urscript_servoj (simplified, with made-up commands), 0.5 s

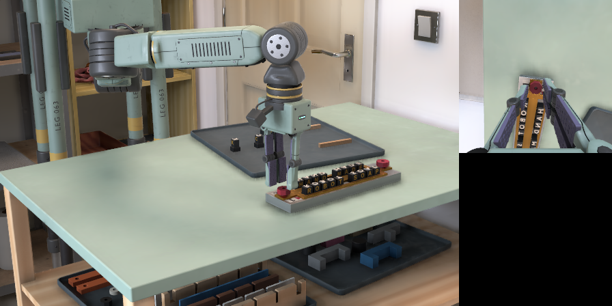R joints 21 106 -91 67 -74 95 116, 833 140 59, 0 0 -100, -94 -34 0, 28. Torso joints 529. Base. Camera 2009 -460 534, -88 37 -31, 39 92 -2
servoj([0.3739, 1.8578, -1.5931, 1.1680, -1.2968, 1.6648, 2.0311])
rq_move(195)
set_torso([0.529])
set_base([0.000, 0.000, 0.0000])

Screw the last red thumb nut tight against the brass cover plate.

servoj([0.3744, 1.8186, -1.5337, 1.1708, -1.3562, 1.7030, 0.9278])
